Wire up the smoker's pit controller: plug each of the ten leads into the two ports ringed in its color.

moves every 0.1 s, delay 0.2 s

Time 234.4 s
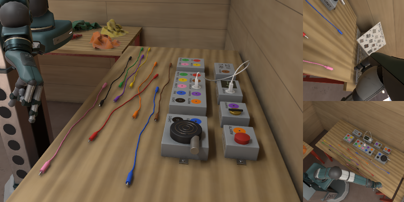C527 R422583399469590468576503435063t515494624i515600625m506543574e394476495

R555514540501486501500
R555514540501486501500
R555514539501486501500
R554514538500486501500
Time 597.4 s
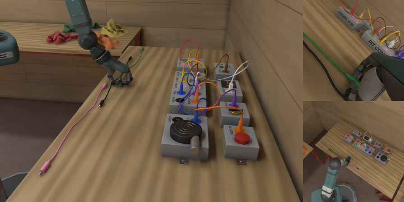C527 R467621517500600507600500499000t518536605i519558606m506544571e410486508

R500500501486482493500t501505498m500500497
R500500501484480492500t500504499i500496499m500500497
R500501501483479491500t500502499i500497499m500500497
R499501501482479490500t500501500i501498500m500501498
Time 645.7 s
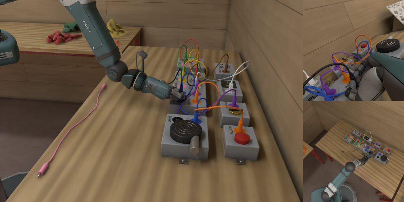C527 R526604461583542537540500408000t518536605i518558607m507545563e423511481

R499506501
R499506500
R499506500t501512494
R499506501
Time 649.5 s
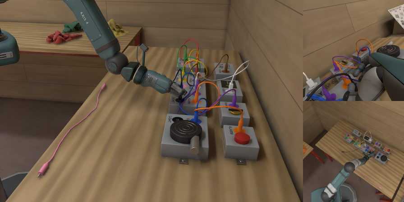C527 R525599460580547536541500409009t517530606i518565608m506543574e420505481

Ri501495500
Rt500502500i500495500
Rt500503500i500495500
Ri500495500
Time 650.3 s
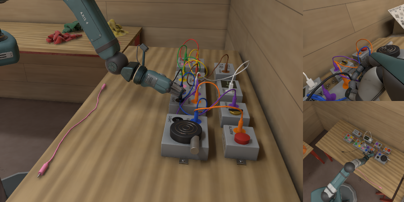C527 R525599460580547536541500409000t518536607i519553609m507543574e420505481

R500500500500500500500t502515492i503486491m500500497
R501502501m500500497
R502504503i503486490m500500497
R501506503t502515491m500500497
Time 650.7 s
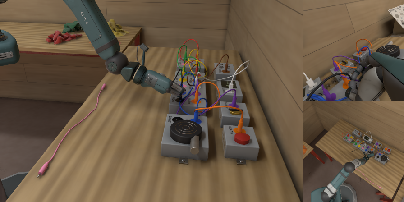C527 R525599460580547536541500409000t518536606i519553608m507543571e420505481

R500507502i503486491m500500497
R499508501
R499509500500500501500m500500497
R500509501
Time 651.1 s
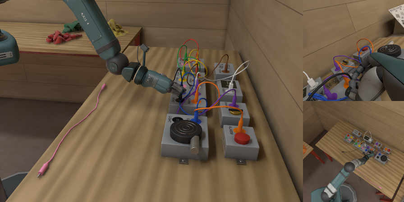C527 R526599460581547536541500409000t518537606i519552607m507544568e421506481

R500510502
R499510502m500501498
R498510502
R498511501
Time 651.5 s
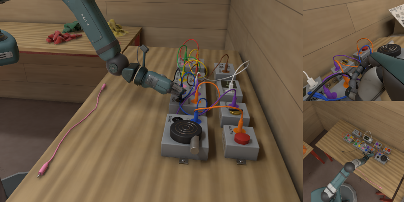C527 R526600461581547536541499409000t519537605i519551607m507544565e421507481

R499512501
hold
hold
hold
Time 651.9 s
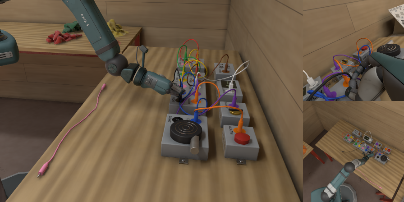C527 R525600461581547536541499409000t519537605i519551607m507545563e421507481

R501510501
R502511501
hold
R502511502
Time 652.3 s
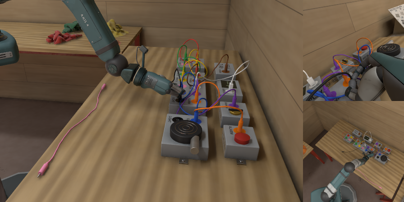C527 R525600461581547536541499409000t519537605i520551607m507545563e421507481

hold
hold
hold
R501511501
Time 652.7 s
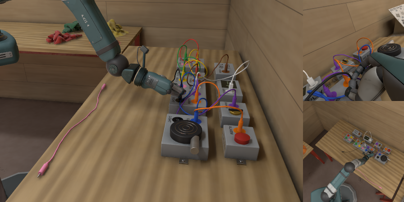C527 R526600461581547536541499409000t519537605i520551607m507545563e421507481

R502511501
hold
hold
hold
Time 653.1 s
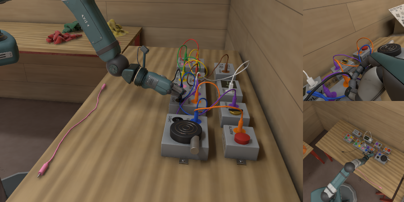C527 R526600460581547536541499409000t519537605i520551607m507545563e421508481

hold
R501512501
hold
hold
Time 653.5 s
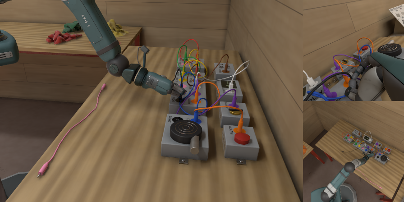C527 R526600461581547536541499409000t519537605i520551607m507545563e421508481

hold
hold
R501512502
hold
hold
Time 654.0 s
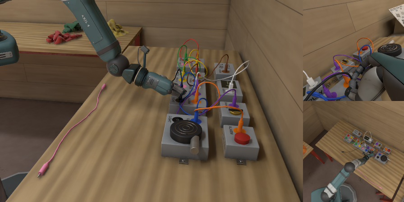C527 R526600460581547536541499409000t519537605i520551607m507545563e421508481

hold
hold
R500507501
R500502500t500514494i502488493
R501502500t500509496i501493495m500500502
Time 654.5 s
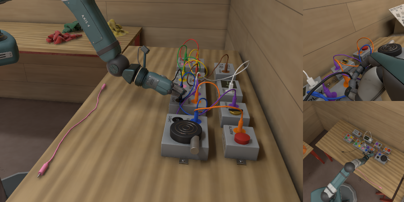C527 R526600461581547536541499409000t519537605i520551607m507545563e421508481

Rt499500500i499505499m500500506
Rt498493501i498512500m499501508
Rt498491502i496514501m500499508
Rt498491502i497510501m500499505
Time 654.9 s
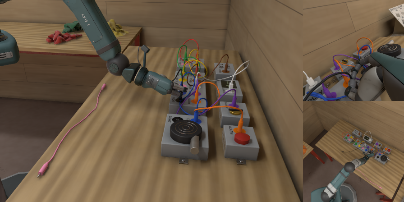C527 R526600460580547536541500409000t519537605i521554606m507544567e421507481

Ri498504501m500499503
Rt500499500i499500500
Rt500501499
hold
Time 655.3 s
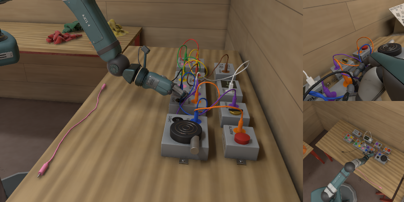C527 R526601460580547536541500409012t517527607i517566608m506543574e421507481

Rt500501500
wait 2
R499504501
R498507501
R498508501
R498507501
R499504501
